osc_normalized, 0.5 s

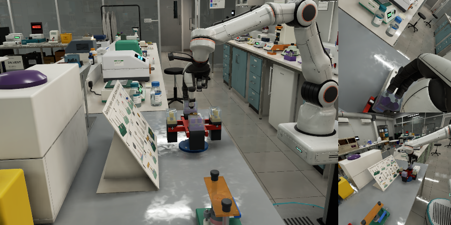R 623 -15 1015, 2 1 -100, -4 -100 -1, 34, tips 21 36 176, 34 92 178, 9 92 177, -15 61 79, -31 59 72. Base. Camera 839 1198 1374, -10 -94 -31, -99 11 -2

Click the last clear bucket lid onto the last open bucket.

[-0.007, 0.002, -0.032, 0.000, 0.000, 0.000, 0.72, 0.000, 0.000, 0.000, 0.000, 0.000, 0.000, 0.000, 0.000, 0.000, 0.000, 0.000, 0.000, 0.000, 0.000, 0.000, 0.000, 0.000, 0.000]
